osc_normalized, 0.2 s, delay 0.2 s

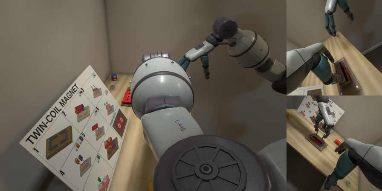R 514 -384 153, 0 0 -100, 94 33 0, 119, tips 21 -14 152, 30 130 154, 6 130 155. L 631 -188 107, 1 0 -100, -15 99 0, 38, tips 22 -18 153, 22 -97 155, 9 -56 79. Base. Camera 523 478 570, 22 -81 -54, -96 -27 0

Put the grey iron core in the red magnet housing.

[0.000, 0.000, 0.000, 0.000, 0.000, 0.000, -1.00, 0.000, 0.000, 0.000, 0.000, 0.000, 0.000, 0.000, 0.000, 0.000, 0.000, 0.000, 0.000, 0.000, 0.000, 0.000, 0.62, 0.000, 0.000, 0.000, -0.002, -0.006, 0.000, 0.000, 0.000, 0.000, 0.000, 0.000, 0.000]
